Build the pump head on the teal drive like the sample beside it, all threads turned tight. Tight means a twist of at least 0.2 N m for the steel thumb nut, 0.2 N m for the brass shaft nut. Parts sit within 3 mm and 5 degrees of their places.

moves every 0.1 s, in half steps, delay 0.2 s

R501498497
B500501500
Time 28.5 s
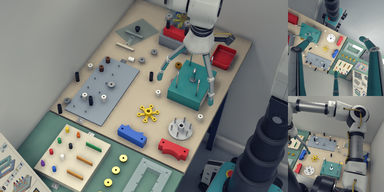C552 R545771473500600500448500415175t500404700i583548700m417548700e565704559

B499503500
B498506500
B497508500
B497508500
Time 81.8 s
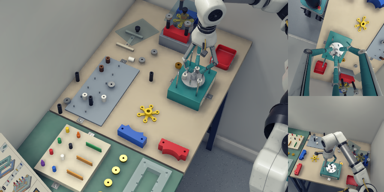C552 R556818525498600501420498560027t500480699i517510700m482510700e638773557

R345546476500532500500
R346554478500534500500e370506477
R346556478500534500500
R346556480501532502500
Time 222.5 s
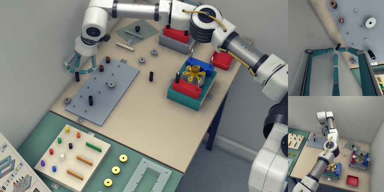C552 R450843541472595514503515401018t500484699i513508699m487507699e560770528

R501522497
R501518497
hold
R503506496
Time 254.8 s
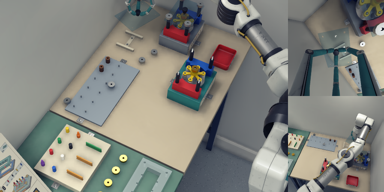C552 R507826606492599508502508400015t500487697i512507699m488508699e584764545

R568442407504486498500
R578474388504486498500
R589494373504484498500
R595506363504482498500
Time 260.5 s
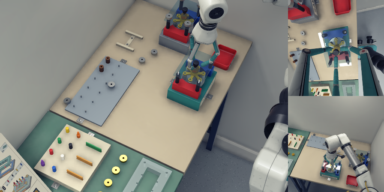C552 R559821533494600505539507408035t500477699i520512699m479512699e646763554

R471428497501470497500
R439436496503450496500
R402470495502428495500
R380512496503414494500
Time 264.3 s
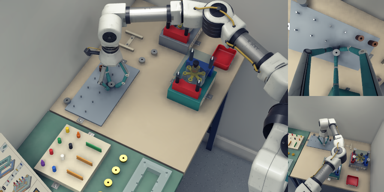C552 R482854532500600500560500580027t500480699i518511699m483510699e571774539

Rt500511496i485491495m515491494
Rt500518493i477487491m523487490
R501488497
R501472497502498499500t500515495i478487491e497484495
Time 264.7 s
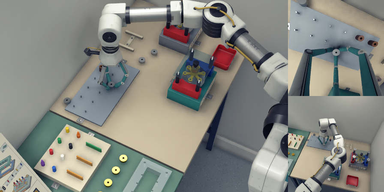C552 R482854532500600500560500580022t500483699i516509699m485508699e571774539

R516452496502486499500m522489491
R541434492500470500500i478486490
R570426487500448500500
R596424485500426500500
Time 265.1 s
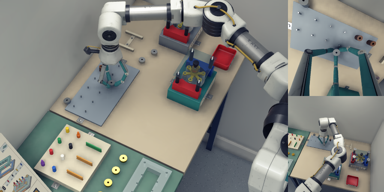C552 R482851532500600500558500581019t500485698i515509699m486507698e572771539

R609426483500412500500
R610430482500404500500
R606434482499402498500
R602438482499400498500e584480530
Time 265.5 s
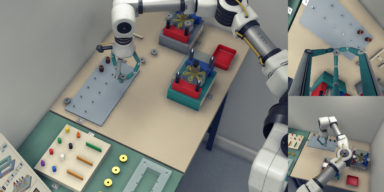C552 R496840531499600500526500597019t500485698i515509698m486507698e584765546

R599438481501400497500m523490491
R602438482501400497500
R603436481499400498500
R608434481499402498500
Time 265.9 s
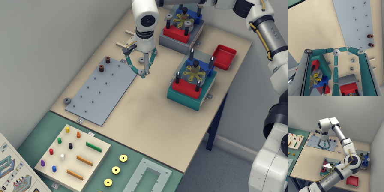C552 R512830528499600500471499596019t500485698i515509698m486508698e599761551

R608434481499408498500
R606438482501418497500e584496512
R591454483501434497500e573498509
R566480488501454497500e558502507
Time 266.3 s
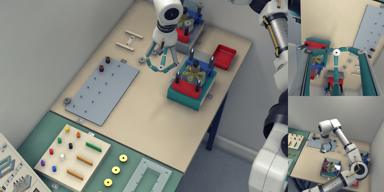C552 R530820526499600500425499566019t500485698i516509698m487508698e613760554

R541500492499472498500t500513496i476487490
R520506494
hold
hold
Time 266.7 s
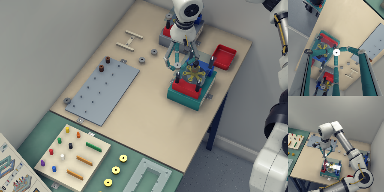C552 R542815524499600500408499540019t500485698i516509698m487508698e623760555

hold
R501498497
hold
R502500499501500502500
R503504501500500504500
R503508501
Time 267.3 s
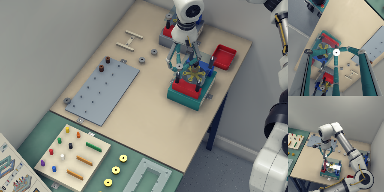C552 R543816523500600500407500538019t500484698i515509698m487508698e624760555

R503510501500498504500
R502514499
R501514497
R501514497
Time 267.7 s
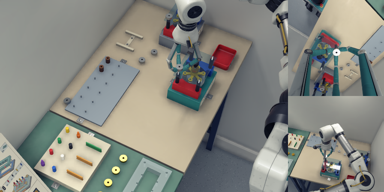C552 R543817524498600500407498537019t500484698i515509698m487508698e625761556

R501512497i476487489m523491491
R501508497
hold
hold
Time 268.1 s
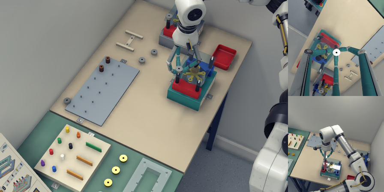C552 R543820524497600500407498537019t500485698i515509698m487508698e626763556

hold
R501502497500474500500
R501506497500448500500
R499508498500426500500
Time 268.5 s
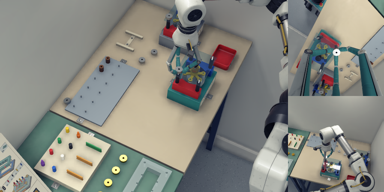C552 R543820524497600500407498537019t500485698i515509698m487508698e626763556

R499506498500424500500
R499502498500442500500
R499502498500474500500
R501502497500534500500i479483490m526495490
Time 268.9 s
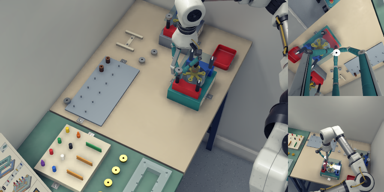C552 R543821524497600499400497500019t500485698i514511698m485506698e626764556

R503502496500588500500
R503502496500626500500i479482490m527497491
R503502494500644500500i478485490m525494491
R502502492500650500500i475488490m522491492
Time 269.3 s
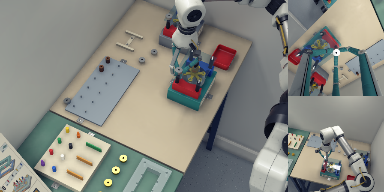C552 R543822524497600499402497520019t500485698i516508698m487508698e626765556

R500502491500652500500t500512496i473490490m519489492
R498502492500654500500
R498502492499654498500
R497502495499654498500
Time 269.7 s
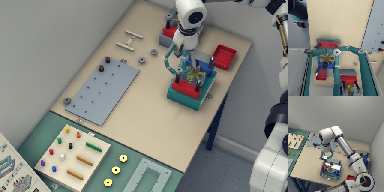C552 R543822524497600501448498585019t500485698i517507698m489509698e626765556

R497502495499654498500e502464492
R496502497497654499500i473490490
R496500497498654501500
R497502499498654501500e507484496
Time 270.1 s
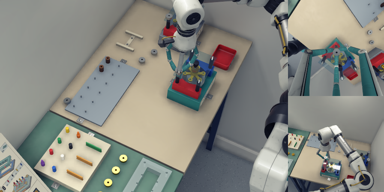C552 R543822523500600502529498596019t500485698i517508698m489509698e624763556

R498502501498654501500
R500502500498654501500
R501502502498654501500t501512497i473489489m520490492
R501502502500654500500e509496500
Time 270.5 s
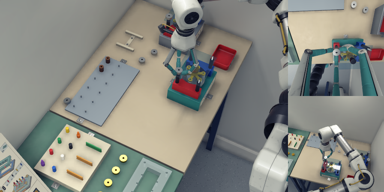C552 R543822523500600501591500542019t500485698i517508698m488508698e624759555

R503502501500654500500
R502502499502654499500e508488498
R502502499500654500500
R502500499500654500500
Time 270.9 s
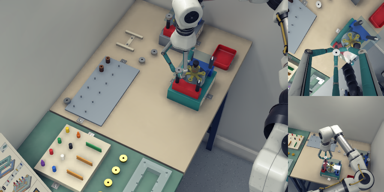C552 R543822523500600500595500469019t500484698i515508697m487507698e625758555

R504500498500654500500e505490497
R504500498500654500500
R504502498500654500500
R504502495499654498500e505488497
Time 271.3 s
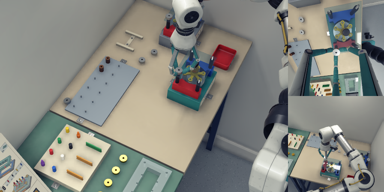C552 R542822524499600500530500405019t500484698i515509697m487507698e626756554

R504500495499654498500
R504500495499654498500
R504500495500646500500t501513496i475487490m523493492
R503500496500606500500
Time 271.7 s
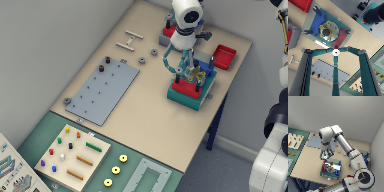C552 R542822524500600500448500414019t500484698i514509697m486506698e626753554

R502500495500560500500e504494498
hold
hold
hold
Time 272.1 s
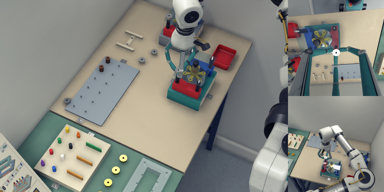C552 R543822524500600500411500454019t500484698i514509698m486507698e626752553

hold
R502500495500496500500t500507498i487493496m512497496
R502500495500484500500t500501500i500500501m500500501
R502500495500446500500t500499500i501500500m499500500
R502500495499406498500t500498500i501500500m499501500
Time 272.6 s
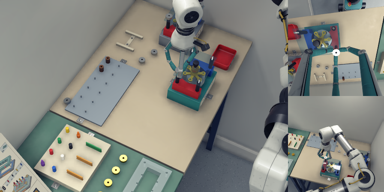C552 R543822524500600500411500455020t500484698i515509698m486507698e626751553

R500500496499376498500t500498499i502500499m500502499e500516504
R500498496500362500500t500497500i502501500m500503500
R501496497500358500500t500497500i503502500m498502500
R501496497500356500500i501501500m498501500e505512504
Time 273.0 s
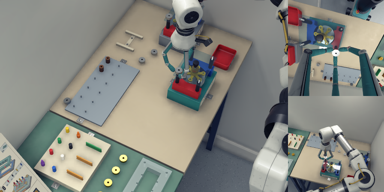C552 R543822524500600500430500429025t500482699i516510698m482507699e626753554

R501498497502356499500t500498500i501500500m497502500
R501496497500354500500t500498501i502500501
R501496497500354500500t500498501i502501501m498502500
R501496497500354500500i502501501e505514504
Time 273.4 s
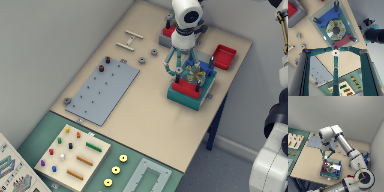C552 R543822524500600500501500400030t500478698i518511698m481510699e626754554

R501496497500356500500t500499501m499501501
R500496496501356502500t500499500i501501501
R501498497500356500500
R501498497500354500500e504512503
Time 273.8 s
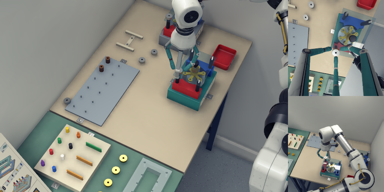C552 R543821524500600500580500440035t500476700i520512699m479512699e625756555

R501496497500354500500
R500494496500354500500
R501494497500356500500e504510503
R501496497500356500500
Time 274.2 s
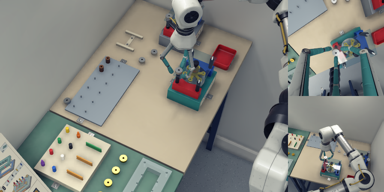C552 R543822524500600500599500517037t500475699i521513700m478512700e625758555

R501498497500356500500
R501498497500354500500
R501498497500354500500e504512503
R501496497500354500500
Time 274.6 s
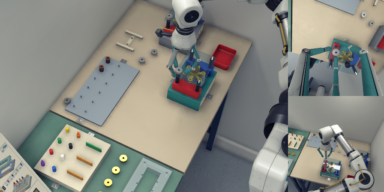C552 R543821524500600500556500583037t500475699i521513700m478512700e625760555

R503496496500356500500
R500496496500364500500e504510503
R501496497500400500500
hold
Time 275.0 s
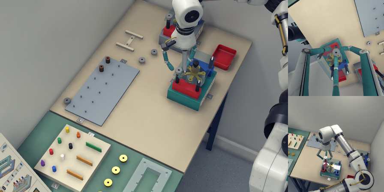C552 R543821524500600500478500597037t500475699i521513700m478512700e624761556

hold
hold
hold
R500498496
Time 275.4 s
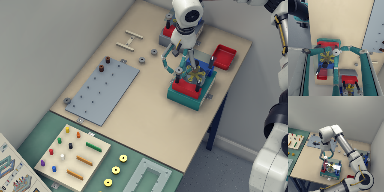C552 R543821524500600500439500579037t500475699i521513700m478512700e624762556

hold
hold
R500498496
R500498496
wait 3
R501498497500504500500t500505500i495497500m505497500
R501498497500512500500
R501498497500522500500t500505500i495497500m505497500
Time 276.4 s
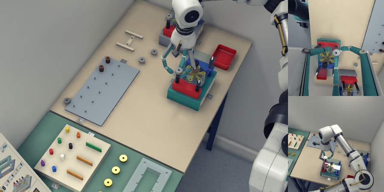C552 R543821524500600500439500579037t500475699i521513700m478512700e624762556

R501498497500536500500t500501500i498498499m502499499
R500498496500570500500t500505498i493495497m508495497
R500498496500608500500t500511496i485491494m516491494e506494499
R500496496500634500500t500517494i477487490m524486490
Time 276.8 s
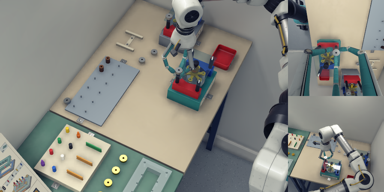C552 R543821524500600500445500583026t500481699i516510700m483510700e624762556

R501496497503648501500t500513496i480491493m519487492
R501496497503652501500t500509497i483494494m514489494e508488498
R501496497500654500500i483496494m513488494
R503496496500654500500
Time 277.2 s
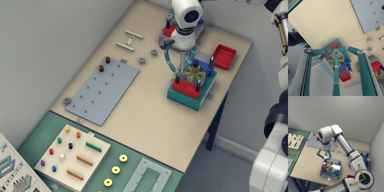C552 R543821524500600500510500599020t500484698i516506698m486510699e624761556

R503496496500654500500i482496494m513487494
R503496496500654500500t500512496i480495493m515486493e508492498
R502496495501654502500t500514496i477494492m518486492
R502496495501656502500t500516495i475492491m521485491
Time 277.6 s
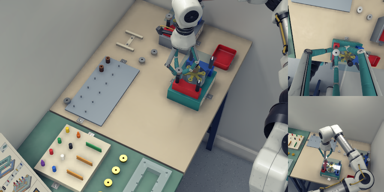C552 R543821524500600500582500557020t500483698i515506699m486509699e625759555

R502496495500656500500i476490491m522487491e508490498
R502496495500656500500
R502496495500654500500
R502496495500654500500e508490498
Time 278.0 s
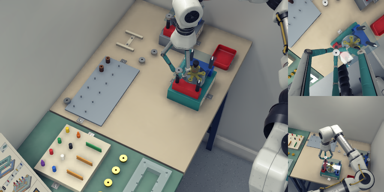C552 R543821524500600500597500474020t500484698i514508699m485507699e625757555

R502496495500654500500
R502496495500654500500
R502496495500654500500e507486496
R502496495500654500500m522489491
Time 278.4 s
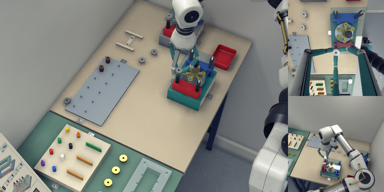C552 R543821524500600500543500410020t500483698i514507699m485507699e626755554

R502496495500654500500
R500496496500654500500
R500496496500648500500i478489491m523489491e507486496
R500496496500608500500
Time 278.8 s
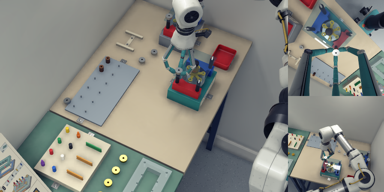C552 R543821524500600500460500408020t500483698i514507699m485507699e626753554

hold
hold
hold
hold
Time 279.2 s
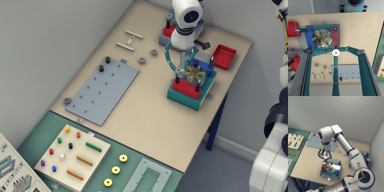C552 R543821524500600500414500450020t500484698i514507699m485508699e626751553

hold
R500496496500494500500t500508498i488495496m512494496
R500496496500482500500t500501500i500500501m500500501
R500496496500442500500t500499500i501500500m499500500
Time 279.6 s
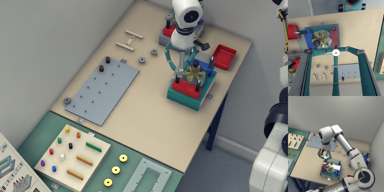C552 R543821524500600500411500455020t500483698i514507699m485508699e626751553

R500498496500400500500t500499500i501501500m499501500
R500498496500368500500t500498499i502501499m500502499
R501498497500354500500t500498499i502501499m499502499e503518505
R501498497500348500500t500497500i503501500m497502500
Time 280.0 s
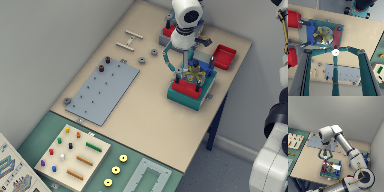C552 R543821523500600500432500427025t500481699i516508699m483509700e626752553

R501498497500346500500t500497500
R501498497501346502500i503502500m498502500e504512503
R501498497501346502500t500499501i503502500m498501500
R503496496500346500500t500499501i502502500m498501500
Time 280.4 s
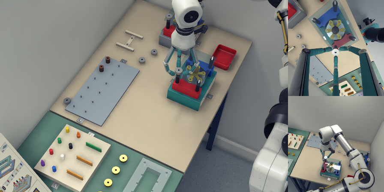C552 R543821523500600500510500400031t500477698i519509699m480511699e625754554

R503498496500346500500t500499501i501502501
R501498497502348499500e500518504
R501498497500348500500m500501500
R501496497500346500500e504510503
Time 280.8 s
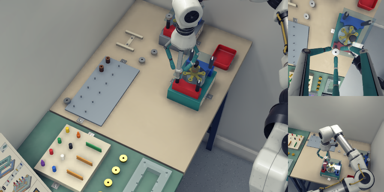C552 R543821523500600500582500443036t500476699i521512699m479512699e625756554

R501498497500346500500
R501498497500346500500
R501498497500346500500e502516504
R501496497500346500500
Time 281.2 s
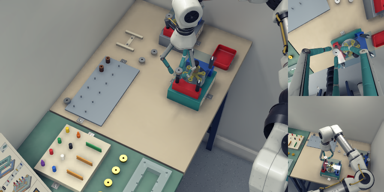C552 R543821524500600500597500524036t500476699i522513700m479513699e625758555

R501496497500346500500e504510503
R501498497500346500500
R501498497500346500500
R501498497500346500500e506512503
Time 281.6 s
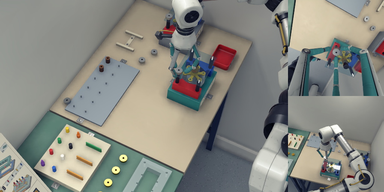C552 R543821524500600500545500590036t500476699i522513700m479513699e624760555

R501498497500354500500
R500496496500394500500
R500496496500440500500
hold
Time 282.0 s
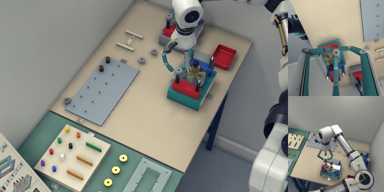C552 R543821524500600500463500593036t500476699i522513700m479513699e624761556

hold
hold
hold
R501498497500506500500t500504500i496497500m504498500
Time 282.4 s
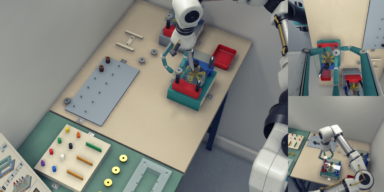C552 R543821524500600500448500585036t500476699i522513700m479513699e624762556

R501498497500512500500
R501498497500522500500t500504500i495497500m504498500
R501498497500536500500t500504500i496498500m503498500
R501498497500570500500t500502500i496498499m503498500
R501498497500606500500t500508498i489494496m510493497e508490498
